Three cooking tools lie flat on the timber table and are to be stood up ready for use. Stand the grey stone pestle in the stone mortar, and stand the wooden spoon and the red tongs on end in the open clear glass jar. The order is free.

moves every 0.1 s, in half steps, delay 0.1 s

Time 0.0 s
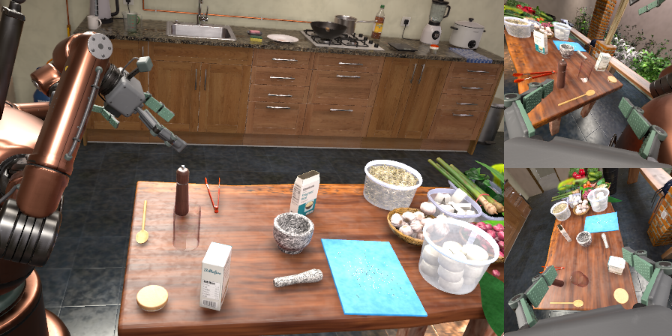C529 R464611491570566527531505405138e410629413 L394655576576539448445496417138e329685675

hold
R498496499e490494497 L498496499
R497486497e471478492 L498486499e490482499
R495470496e454456485 L497470497e480466498
R493454496501500498500e445436481 L497454497501500498500e469452493
R493440496e447422481 L495442496e465442490
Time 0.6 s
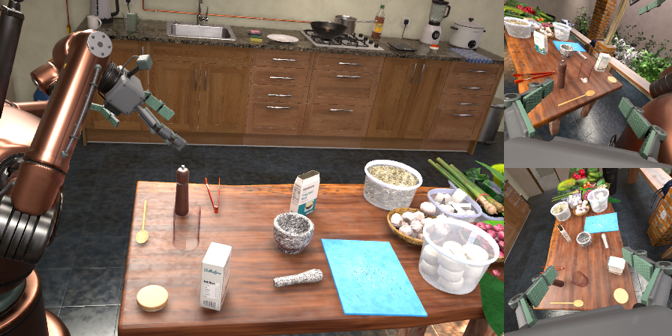C529 R464609491570566527531505405138e407626412 L394654576576539448445496417138e328683675

R497430497e454416485 L496432499e469432491
R498438499e466422488 L498438499e472438490
R498442499e472428490 L498442499e472442490
R498450499e477436487 L500450500e470452488
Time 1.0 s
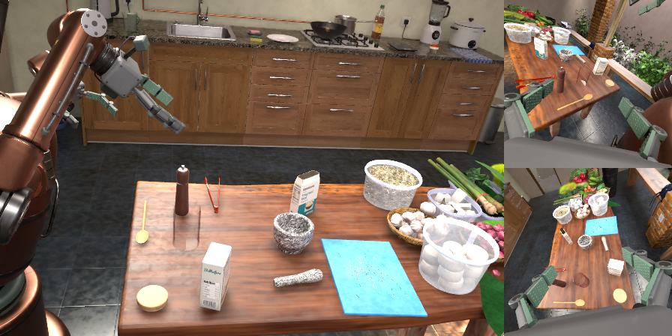C529 R463598490571565527531505405138e398610409 L393642575576539448445497417138e322671673

R498448499e478434488 L498448499e470450488
R500448500e480434488 L500448500e471452486
R500446500e482432491 L500446500e473448486
R500448500e484434491 L500450500e472450488
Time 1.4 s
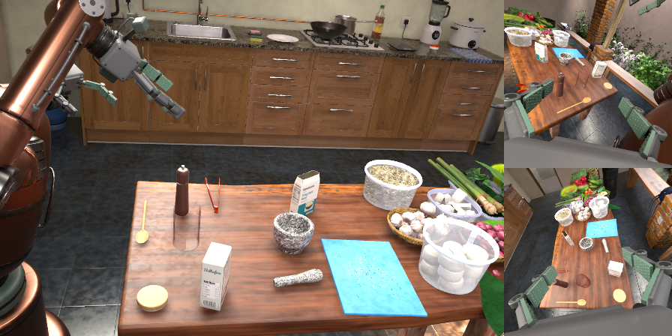C529 R463590490571565527531505405138e396602408 L393635575576539448445497417138e319664672

R499450502e484436491 L500450500e474450489
R499450502e486436492 L499450502e474450489
R499448502e486434492 L499448502e476448489
R502448501e488434492 L500448500e476448489
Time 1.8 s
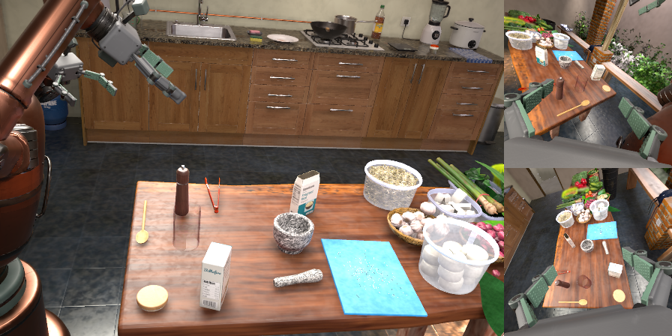C529 R463582490571565527531505405138e393591407 L393627575576539448445497417138e315656670

R502448501e486432492 L500448500e476446489
R502448501e486432492 L500450500e477448487
R501448502e483430493 L499448502e476446489
R501450502e483430495 L501452502e476448489
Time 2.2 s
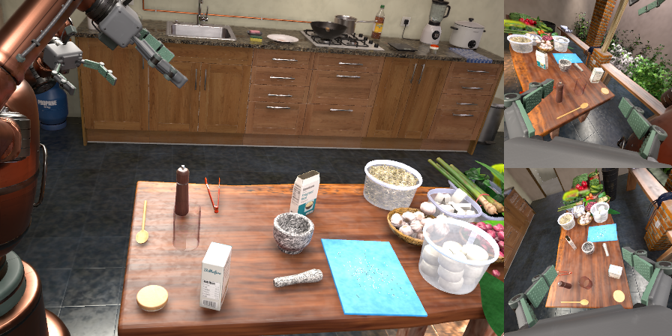C529 R464574490571565527531505405138e391580406 L393618575576539448445497417138e311648668

R501458502e481432495 L501458502e474450491
R503470503499500502500e479440494 L501470502499500502500e474460491
Re480458497 L501484502e481476495
Le490488497
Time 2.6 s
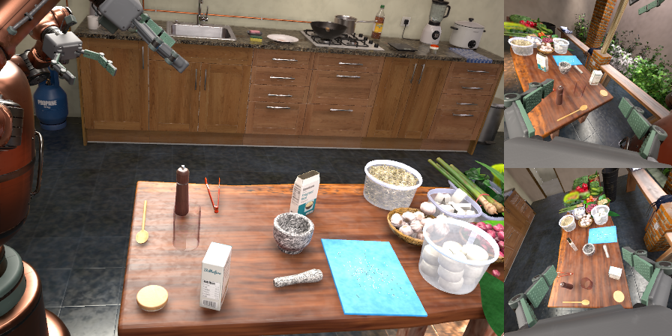C529 R464566491571566526531505405138e387567405 L394611575576539448445496417138e305639666

hold
hold
hold
hold
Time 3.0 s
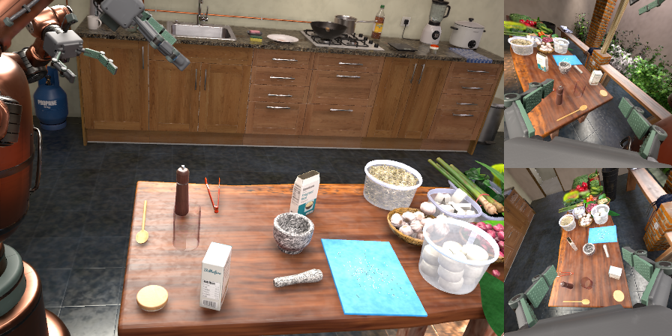C529 R464566491570566526531505405138e387566405 L394611576576539448445496417138e305639666

hold
L505512495504504501460
L516526488507508504460
L532556476516516509460
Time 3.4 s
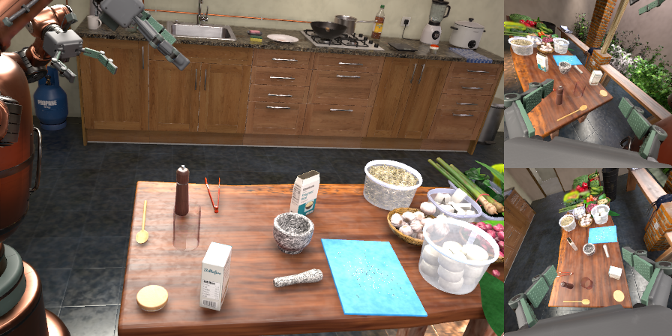C529 R464566491570566527531505405138e387566405 L394611576576540448445496417137e305639666

L545580465523522513460
L555600457529528514460
L560610455533532517460
L563614453534532518460
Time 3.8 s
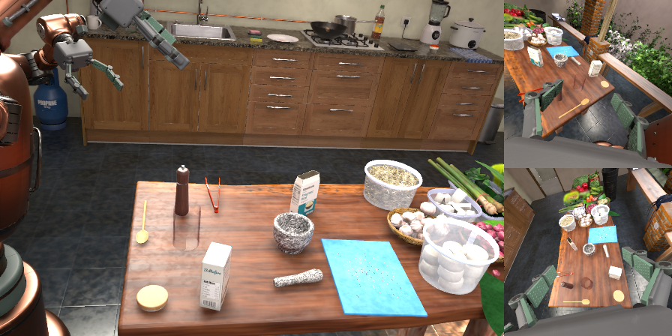C529 R464566491570566526531505405138e387566405 L401624570565551445434502425100e317640662

L563616453534532518460
L563616453534532518463
L563616453534532518500
L563614453534532518500
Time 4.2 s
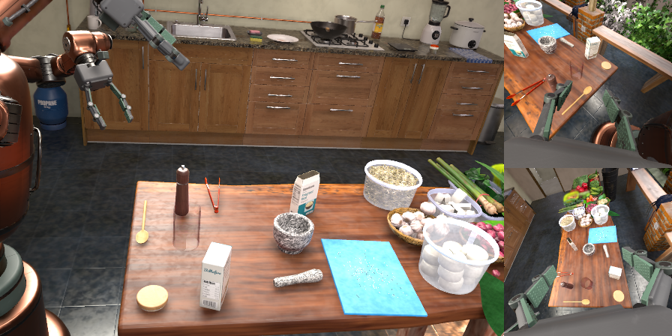C529 R464566491570566526531505405138e387566405 L411641563551566445422508437069e328640657

L562616455534532518500
L560618455534532518500
L558620456534532518500
L555622457534532518500
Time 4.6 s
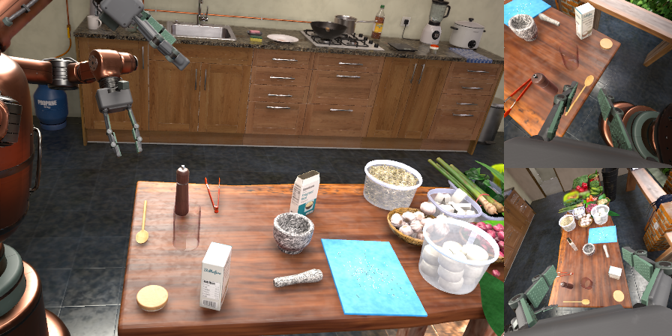C529 R464566491570566526531505405138e387566405 L421660556533581451411509455050e344638647

L551624460533532515500
L543624464533532515500
L534622468531530515500
L523600477526524511500e548510424
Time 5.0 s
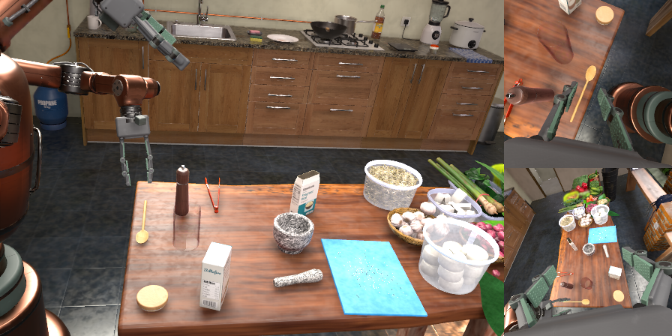C529 R464566491570566526531505405138e387566405 L430680549516591462404506474050e358637633

L513574485517516507500e530512446
L504542495510508503500
hold
hold
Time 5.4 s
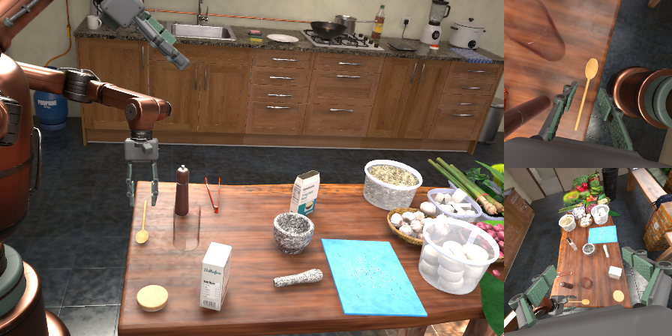C529 R464566491570566526531505405138e387566405 L433695546506596472401502486050e365638623

hold
hold
hold
L501512498
L501528496
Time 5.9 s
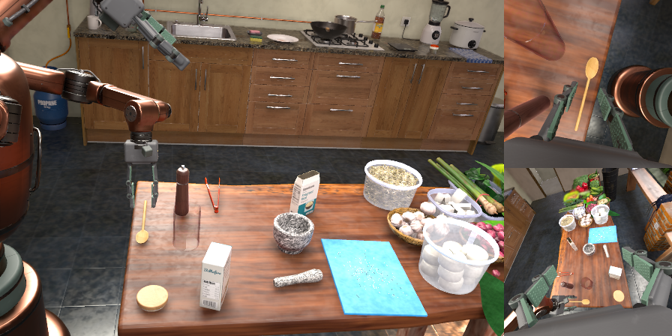C529 R464566491570566527531505405138e387566405 L433695546507596473401503486050e365638622

L502552492
L504566493
L503572490
L504566493
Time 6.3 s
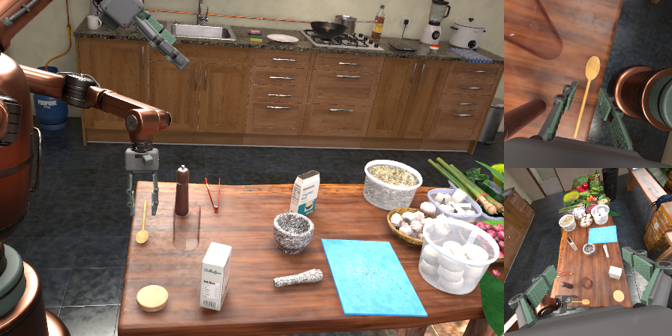C529 R464566491570566527531505405138e387566405 L434705544507596473401503486050e364642620

L502554494
L502538494500500500460
L499522498500500500460
L499512498500500500460
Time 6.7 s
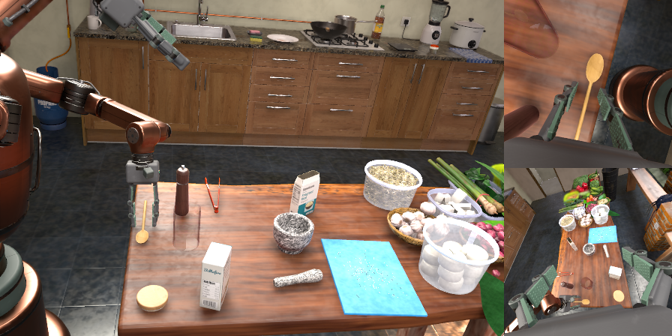C529 R464566491570566527531505405138e387566405 L434712544506596473401503486046e364646618

L500504500501500498460
L500502500500500500465
hold
L500500500500500500500
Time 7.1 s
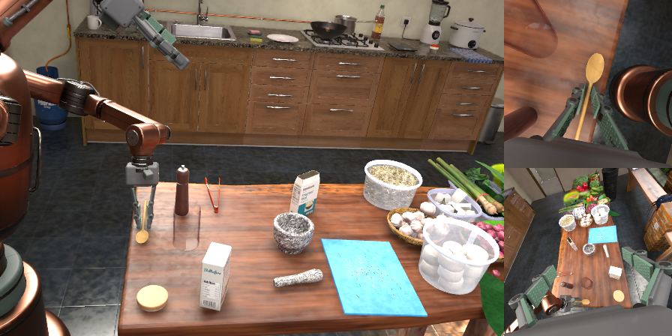C529 R464566491570566527531505405138e387566405 L434713543507596473401503486013e364646618

hold
hold
L498484501498500499500
L500466500497498497500
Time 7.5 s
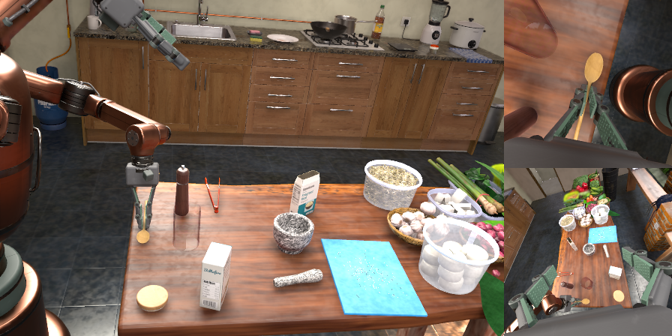C529 R464566491570566527531505405138e387566405 L434713543507596473401503486007e364646618

L502434501491494495500
L505410497486492492500
L510384493478488488500e485484539
L518370488473486484500
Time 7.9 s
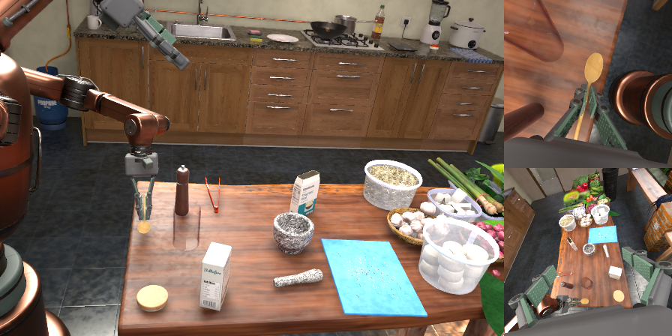C529 R464566491570566527531505405138e387566405 L434703543510594468402505483007e363644621

L525360484466482480500
L531358484462480479500
L534362481460478479500
L539370480460478479500
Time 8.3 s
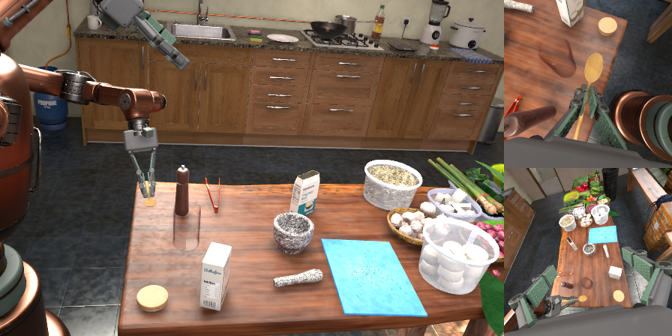C529 R464566491570566527531505405138e387566405 L439681541524585454405511471007e360642628

L542382476461478477500
L546392475461478477500
L549404472459478476500
L551416473459478476500e487544488
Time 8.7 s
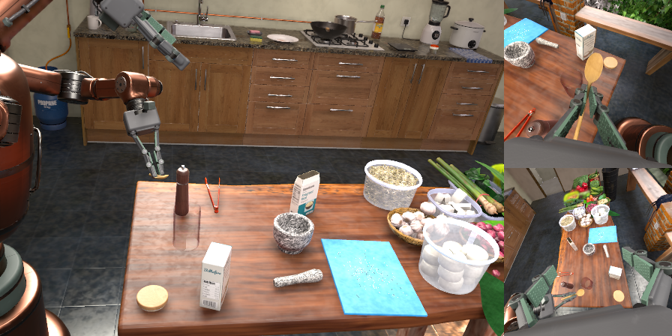C529 R464566491570566527531505405138e387566405 L447660536542567440412515455007e357644631

L554430471459478476500e487554480
L556440470461476475500e487558472
L559452469461476475500e489560464
L559460467461476477500
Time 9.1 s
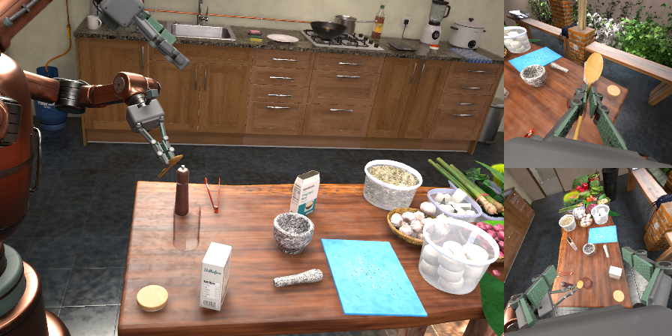C529 R464566491570566527531505405138e387566405 L455650532556549433419515443007e356650628

L563472466459478476500
L565482466459478476500
L565490466461478477500
L561494467463478477500
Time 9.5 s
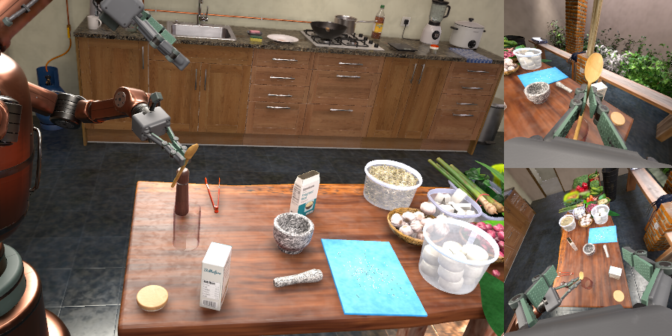C529 R464566491570566526531505405138e387566405 L465646526569526433429510431007e355660620

L549496472472482482500
L536500481479486486500
hold
L507500496
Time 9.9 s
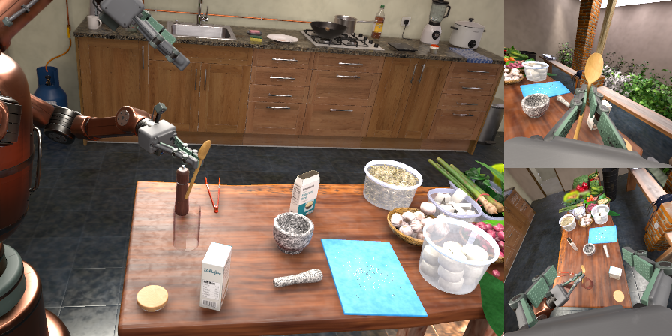C529 R464566491570566526531505405138e387566405 L473645522577508437437505423007e354669609

L502500499498498499500
L500500500
hold
hold
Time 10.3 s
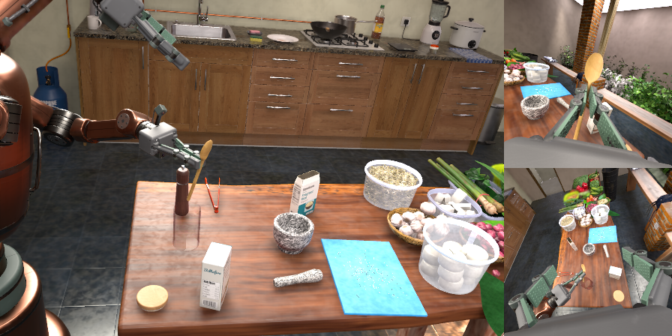C529 R464566491570566527531505405138e387566405 L474645522578507438438504422007e353670607

L498514501
L497532503
L495560505
L494580507
L492592508
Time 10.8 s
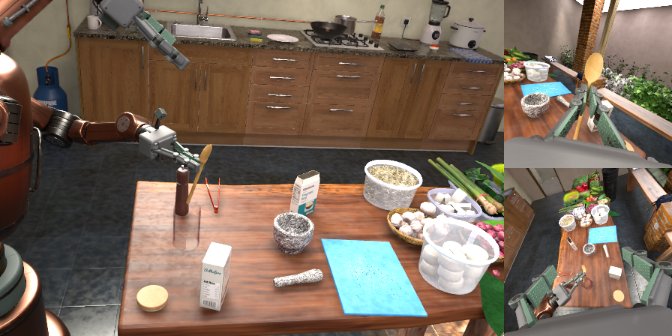C529 R464566491570566527531505405138e387566405 L474649522578507438438504422007e352672607

L492598508
L492598508
L492596508
L492588506
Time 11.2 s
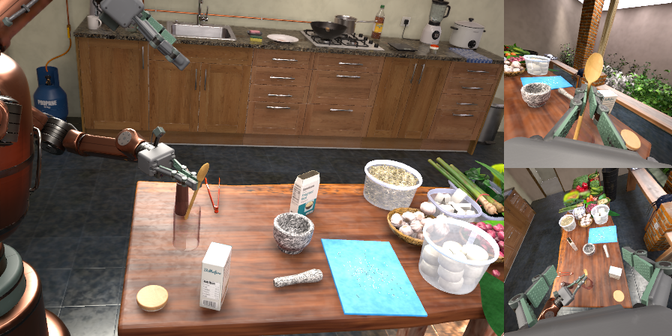C529 R464566491570566527531505405138e387566405 L472665524578507438437504422007e346679605

L492578506
L495560505
L497542503
L498524501
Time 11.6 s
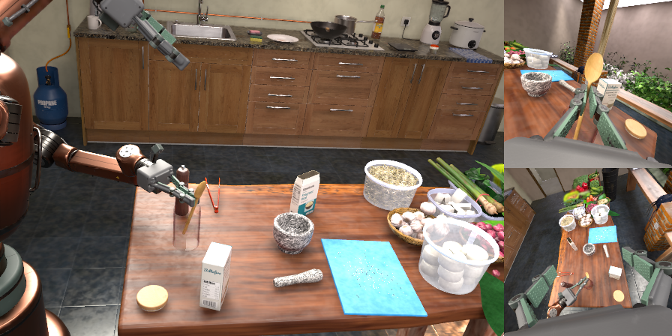C529 R464566491570566527531505405138e387566405 L471678525578507438438504422007e339687597

L499512502500500500536
L499506502
hold
hold
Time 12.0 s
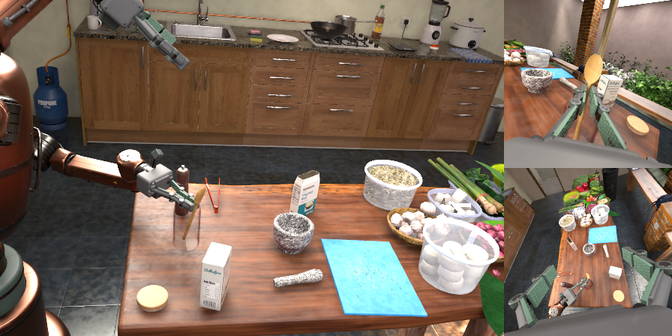C529 R464566491570566527531505405138e387566405 L471681525578507438437504422013e338688594

hold
hold
hold
hold
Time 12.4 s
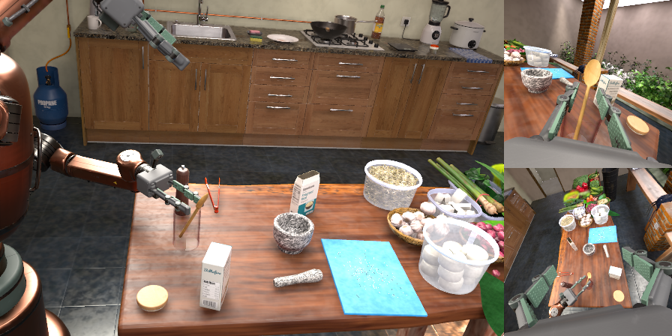C529 R464566491570566527531505405138e387566405 L471681525578507438437504422044e338688594

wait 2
R508512500500500500460e515512498 L492496508
R518530501499500502460e528522495 L479494515
R537560500498500506460e528526495 L460492532
R556586501496500507460e520520495 L444488545
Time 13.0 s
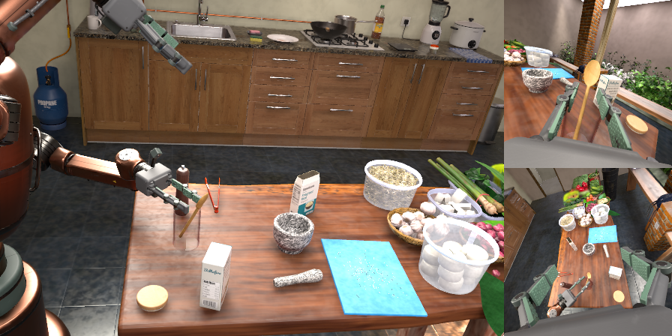C529 R467570491570567527531505405127e390569404 L469681527578507438438504422044e336689598

R568606500495500509460e515512500 L428474559
R575616500495500509460e515508500 L417460566e440500597
R577620499495500509460e520506503 L411446575501498498500e433490608
R578624497495502509461e527504508 L405442581500494500500e423488605
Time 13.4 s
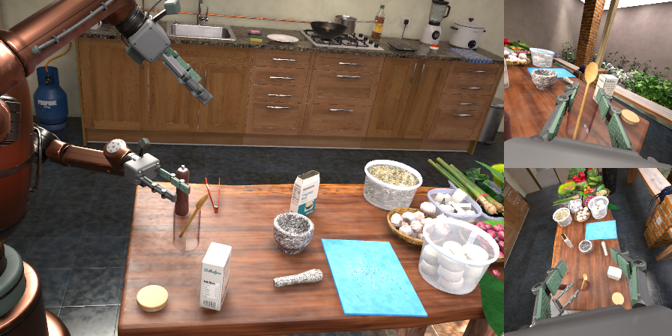C529 R477585491567570525531505405096e392570404 L458677536579507438438504422044e330689609

R578624497495502509500 L403446594500486500500e407498586
R577624499495502509500 L401458601500478500500
R578622497495500511500 L406470607498472499500
R580622497495500509500 L411478602498470499500
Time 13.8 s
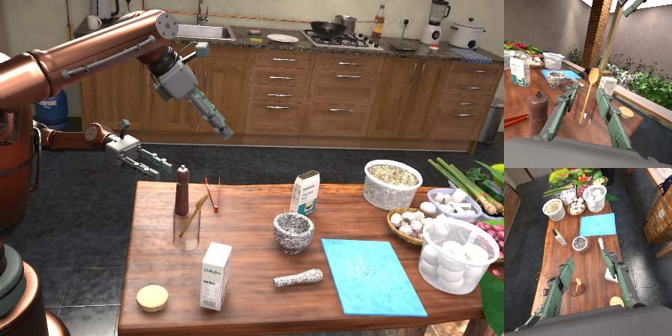C529 R492608491562575523530504405061e399571407 L441668553585507447447505415044e310691624

R580622497495500509500 L428486586500476500500
R580624497495502509500 L447490562500482500500
R579624499495502509500 L471494538
R580624497495502509500
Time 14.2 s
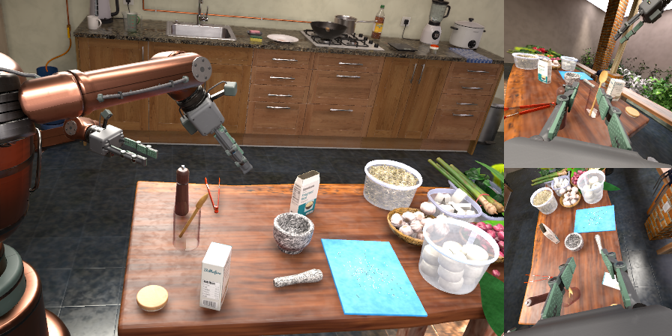C529 R503625490558579521530503405061e406572410 L431666564590507457457505410044e298695622

R580624497495500509500
R580624497495500511500
R579624499495500511500
R577626499495502511500 L500500500
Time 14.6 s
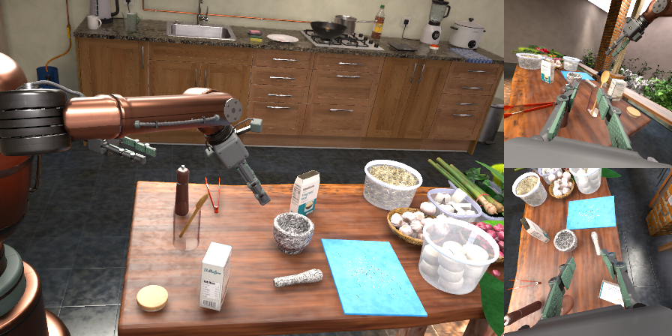C529 R516646490553583518530502405061e419577415 L430666565590507458458504410044e296696622

R577626501495502511500
R573628498494502513500
R573628499494502513500
R568628500494502515500
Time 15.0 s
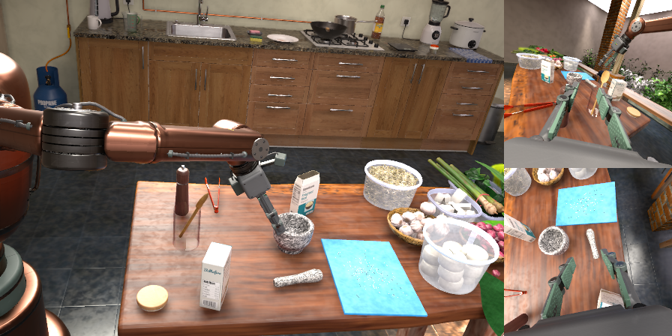C529 R528666490547587516529502404061e431587423 L430666565590507458458504409044e296696622

R562628501491502518500
R554624500490502520500e564578576
R537602502491502518500e552566568
R524574503492502514500
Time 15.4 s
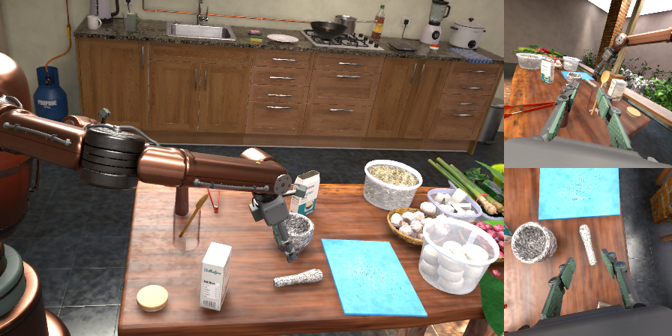C529 R538687490537592511528500404061e443600434 L431666565590507458458504410044e296696622

R512540503
hold
hold
hold
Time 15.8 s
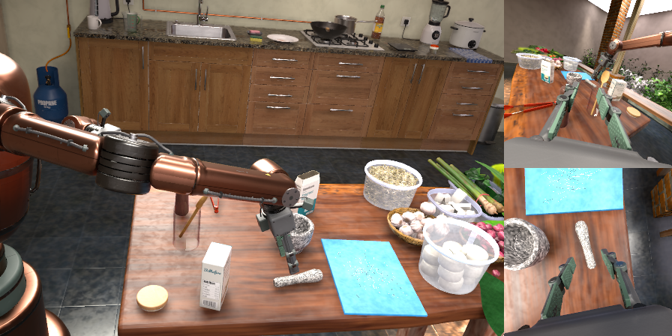C529 R540695490532594508528499404061e448607441 L430666565590507458458504410044e296696621

hold
R502512501
R504528501
R506552502
R510568501
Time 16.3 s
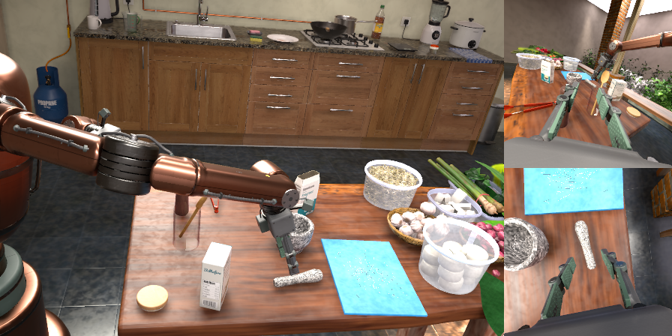C529 R541697490532594508528499404061e448609442 L430666565590507458458504410044e296696622

R510574503
R510570503
R508554502
R506538502500500500460
